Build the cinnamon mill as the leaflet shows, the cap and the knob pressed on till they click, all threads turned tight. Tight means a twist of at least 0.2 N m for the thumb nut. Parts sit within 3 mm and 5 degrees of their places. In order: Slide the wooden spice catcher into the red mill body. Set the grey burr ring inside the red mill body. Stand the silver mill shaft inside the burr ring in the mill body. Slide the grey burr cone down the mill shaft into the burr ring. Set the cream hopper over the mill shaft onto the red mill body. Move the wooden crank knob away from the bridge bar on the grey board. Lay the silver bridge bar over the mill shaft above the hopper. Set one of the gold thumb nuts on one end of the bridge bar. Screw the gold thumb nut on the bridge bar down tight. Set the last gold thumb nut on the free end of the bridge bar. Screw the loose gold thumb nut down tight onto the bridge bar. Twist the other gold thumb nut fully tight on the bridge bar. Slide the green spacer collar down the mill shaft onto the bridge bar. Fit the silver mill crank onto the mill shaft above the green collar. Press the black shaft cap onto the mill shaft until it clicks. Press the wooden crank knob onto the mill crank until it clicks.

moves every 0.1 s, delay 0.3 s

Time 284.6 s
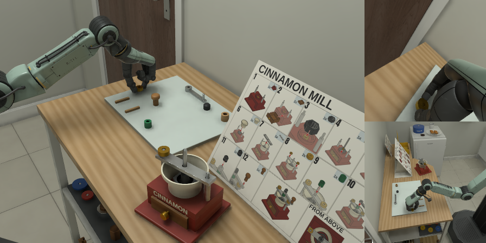C534 R461661544500600500573500569008t520538648i520578650m508552586r486548576e370632482

R513474462500504500500m500500496r500501497
R514476458500505500500
R515477457500505500500m500500497r500501497
R515476457500504500500
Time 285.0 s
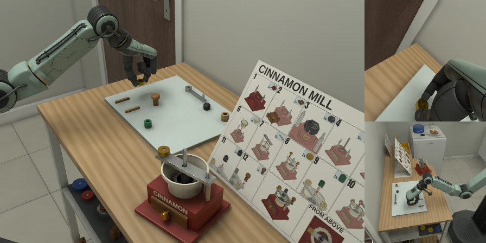C534 R464650535500600500575500566008t520538648i521578650m508552581r486549572e373631480

R514476457500504501500m500501498r500501498
R515476457500505501500
R515477457499505500500m500501499r500502499
R515477457499504500500
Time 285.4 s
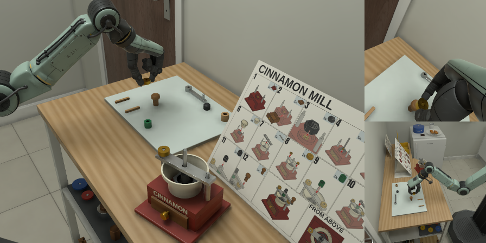C534 R471640516501600501579499561008t520538648i521578650m508553577r486550569e379629474

R514478457499504500500
R515479456500505500500
R515482455500504500500
R515485454499504500500
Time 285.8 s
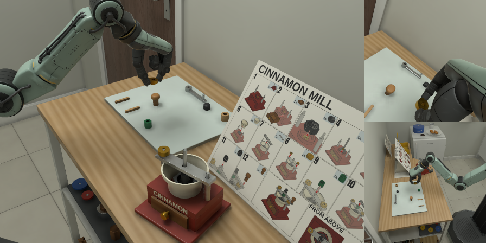C534 R478629496500600500583500555009t520538648i521578650m508554576r486552567e386625467

R516488453499504500500
R516491453500503500500
R516493452500503500500
R516495451500503500500
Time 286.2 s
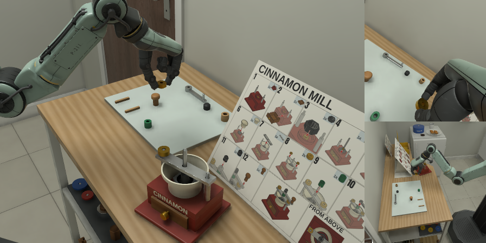C534 R485622476500600500587500549009t520538648i521578650m508554576r486552567e393619458

R516497452500503500500
R517497452499503499500
R516497452499502499500
R516498452500502500500
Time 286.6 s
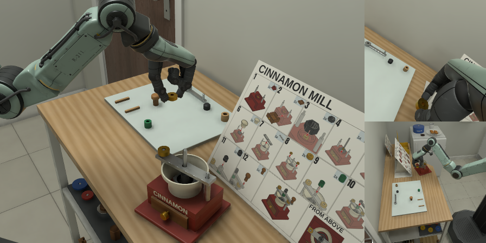C534 R493619454499600501589500546009t520538648i521578650m508554576r486552567e399613448

R516498452500503500500
R516497452499503499500
R516497452499503499500
R516497452500503499500
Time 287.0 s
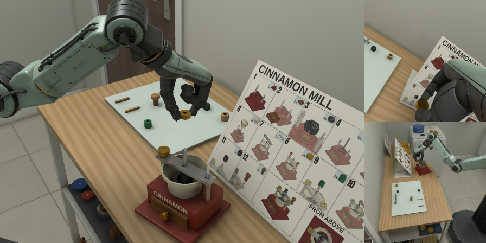C534 R500619433499600501591500542009t520538648i521578650m508554576r486552567e403605437

R516497453500503499500
R515499458499503499500
R509509475499503499500
R503520493
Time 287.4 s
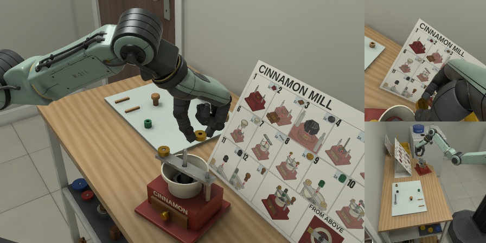C534 R508618411499600501592500538009t520538648i521578650m508554576r486552567e407594425

R500523501499501499500
R500519502
R500511501
hold
